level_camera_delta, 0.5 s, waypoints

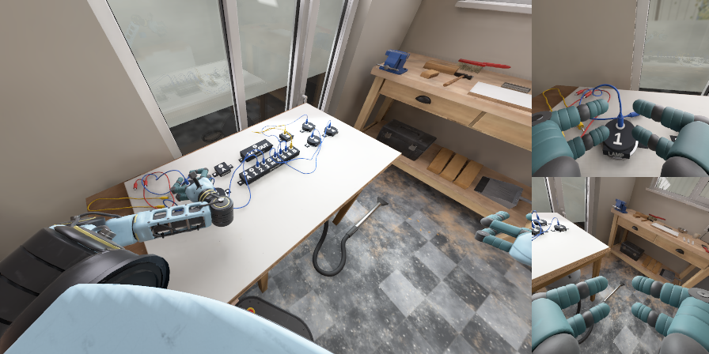R 531 357 181, 36 36 86, 92 -27 -27, 25, tips 19 -21 109, 19 21 109, -19 21 109, -19 -21 109. L -284 483 405, -71 14 69, 69 0 72, 25, tips 19 21 109, 19 -21 109, -19 -21 109, -19 22 109. Base. Head 22 50. Camera 591, 0 76 64, 100 0 0

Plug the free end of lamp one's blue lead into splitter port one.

R500500500500500500500t500500500i500500500m500500500r500500500 L500460513456497446499t500500500i500500500m500500500r500500500 B500500500
